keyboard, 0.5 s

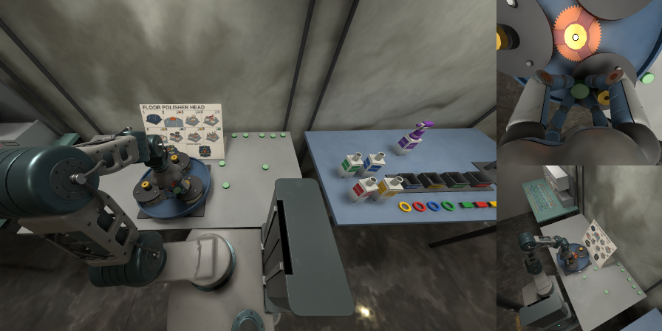R -307 623 357, 0 100 -1, 97 0 -23, 34, tips 0 -25 157, 27 0 157, 0 27 157, -26 0 158. Base. Head -90 52. Camera 744, 0 79 62, 100 0 0

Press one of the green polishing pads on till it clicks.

> d1 r17 w1 x1 index -2 0 0 middle 0 -2 0 ring 2 0 0
